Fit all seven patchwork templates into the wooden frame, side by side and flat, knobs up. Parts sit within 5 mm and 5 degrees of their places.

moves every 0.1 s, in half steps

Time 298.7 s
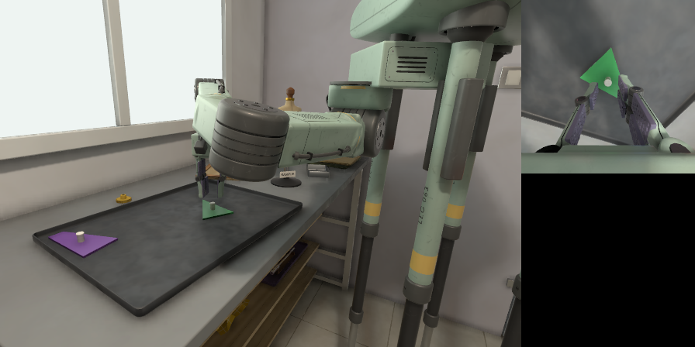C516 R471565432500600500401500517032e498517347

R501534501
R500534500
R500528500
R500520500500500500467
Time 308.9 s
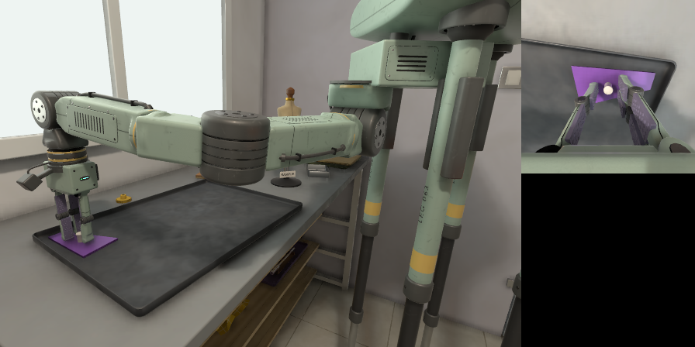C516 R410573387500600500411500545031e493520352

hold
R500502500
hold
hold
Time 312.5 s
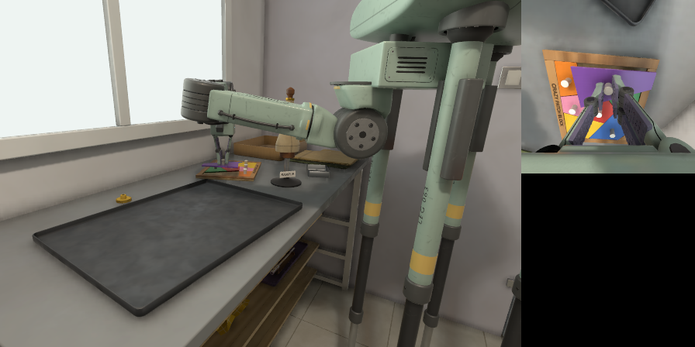C516 R468564518500600500400500503012e467507428

R501508501e500502500
Re498506496
R499500499
hold
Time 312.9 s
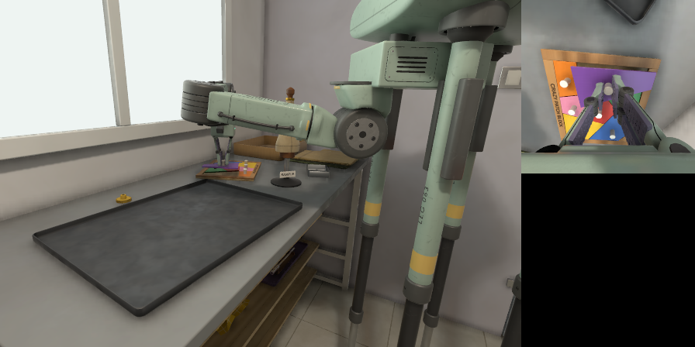C516 R468564519500600500400500503012e467508428

hold
R500510500
R500520500500502500500
R500526500
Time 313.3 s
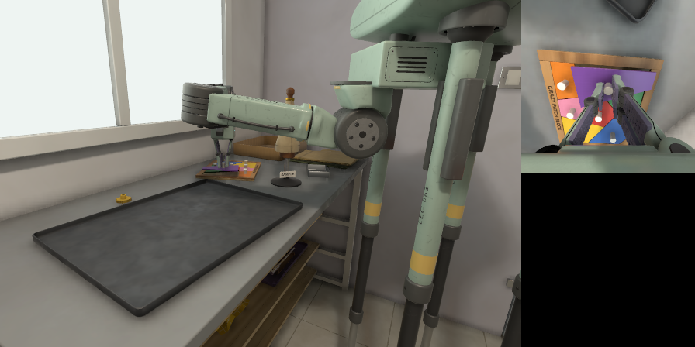C516 R468567519500600500400500504012e467509428

R500524500
R500516500
hold
hold
hold
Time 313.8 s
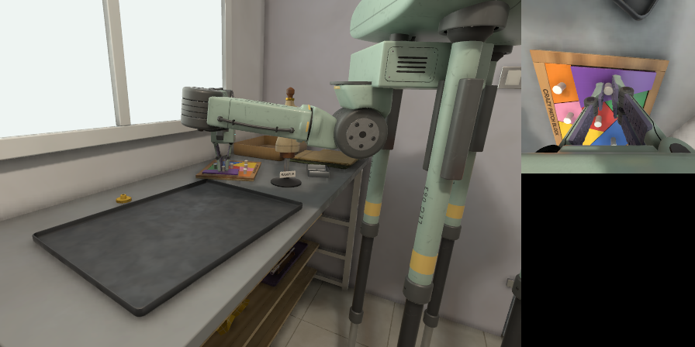C516 R468570519500600500400500504012e467511428

R500504500
R500510500
R500510500
R500506500e500498497
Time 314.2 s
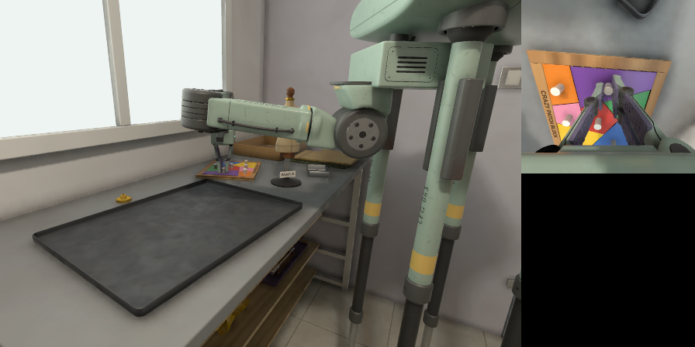C516 R468572519500600500400500504012e467512428

R500504500e500496497
Re500498500
hold
hold
R500500500500500500520
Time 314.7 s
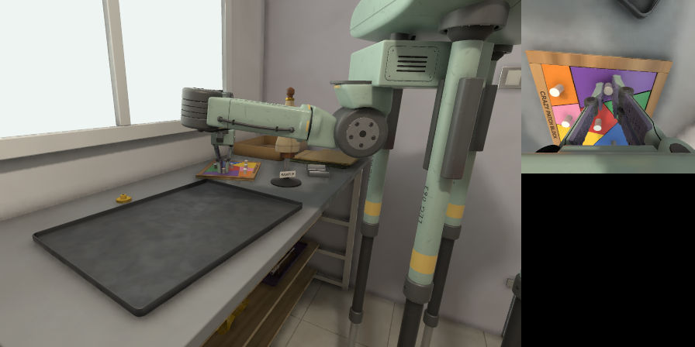C516 R468572519500600500400500504012e467512428

hold
hold
hold
hold
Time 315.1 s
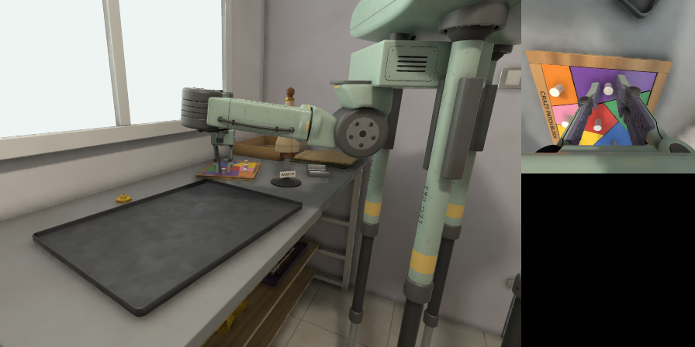C516 R468572519500600500400500504030e467512428

hold
R500490500
R500474500
R500454500
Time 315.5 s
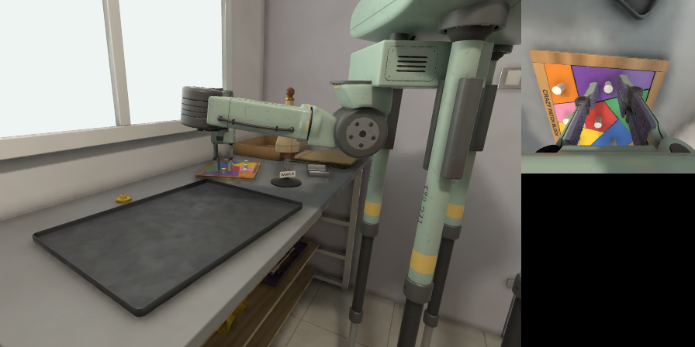C516 R468571519500600500400500504032e467511428

R501434499e506464500
R508420491e507456493
R516414480e507456484
R527422468e506460473
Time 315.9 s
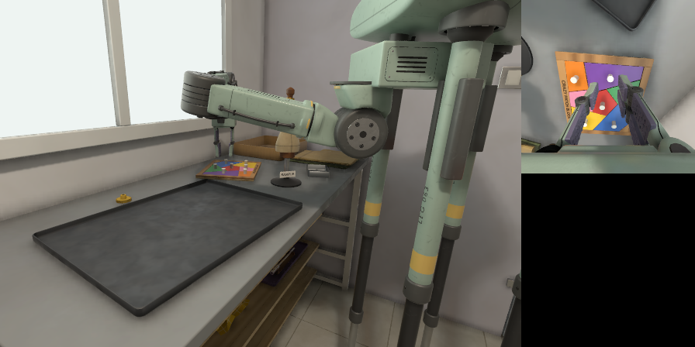C516 R470553516500600500400500504032e468502426

R536438459e506464464
R534458458
R527472465
R518486478
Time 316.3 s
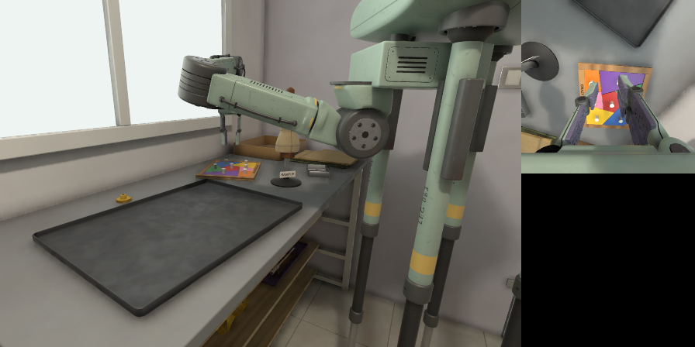C516 R476543508499600500400499504032e469497419

hold
hold
hold
hold
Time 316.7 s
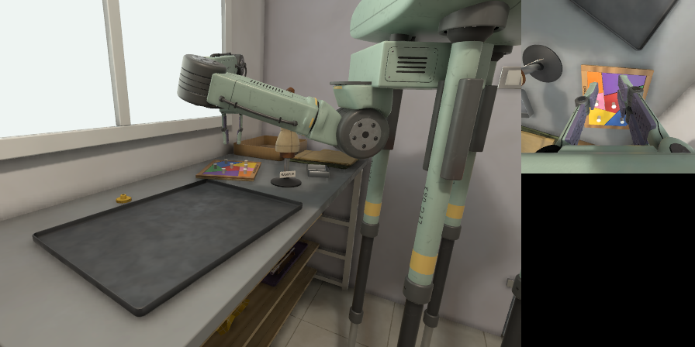C516 R477542507500600500400500504032e469496418

hold
hold
hold
hold
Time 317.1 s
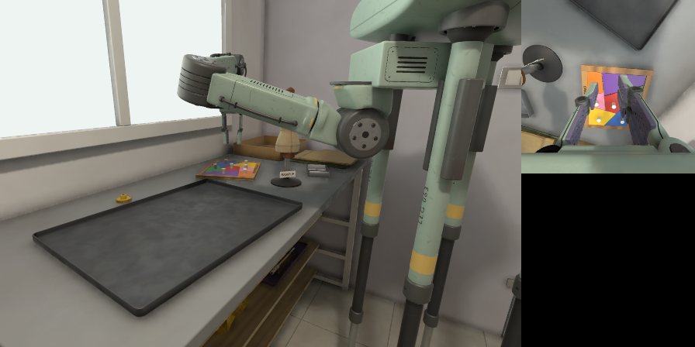C516 R477542507500600500400500504032e469496418

hold
hold
hold
hold
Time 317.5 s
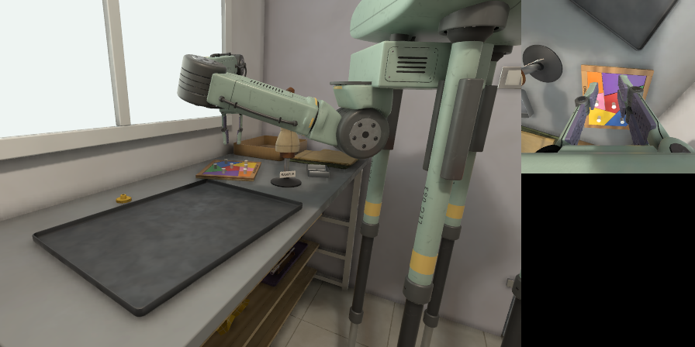C516 R477542507500600500400500504032e469496418

done
